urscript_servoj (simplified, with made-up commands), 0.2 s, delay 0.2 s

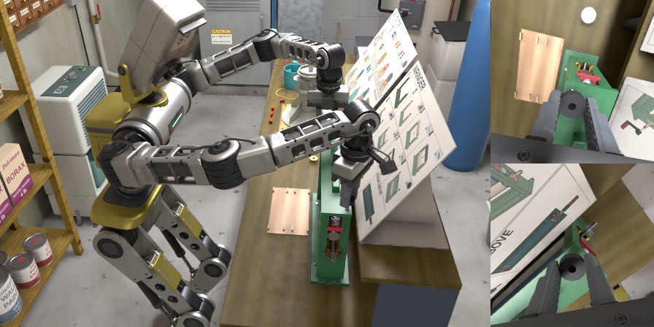R joints 105 17 -89 42 97 -105 -129, 585 -189 273, -2 1 -100, -43 -90 0, 28. L joints 111 25 -95 74 -73 99 144, 510 128 272, 0 0 -100, 100 8 0, 28. Torso joints 357. Base. Camera 551 -1046 949, -19 80 -57, 98 21 -3
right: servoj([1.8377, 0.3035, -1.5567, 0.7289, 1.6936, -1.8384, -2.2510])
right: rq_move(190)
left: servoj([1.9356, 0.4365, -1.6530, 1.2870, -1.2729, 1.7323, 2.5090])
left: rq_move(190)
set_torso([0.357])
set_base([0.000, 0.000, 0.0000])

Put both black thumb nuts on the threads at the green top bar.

right: servoj([1.8174, 0.3181, -1.5540, 0.7603, 1.6874, -1.8201, -2.2362])
right: rq_move(200)
left: servoj([1.9183, 0.4452, -1.6592, 1.3077, -1.2840, 1.7116, 2.5165])
left: rq_move(200)
